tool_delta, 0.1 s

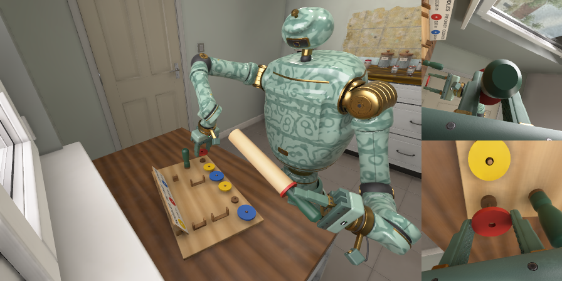R -60 453 738, -21 95 24, -77 -1 -64, 50. L 187 359 357, -92 -23 32, 14 -95 -27, 25. Base. Camera 520, -2 48 88, 100 5 0

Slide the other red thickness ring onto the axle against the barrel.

R502502469499514501490 L500501500499500499476
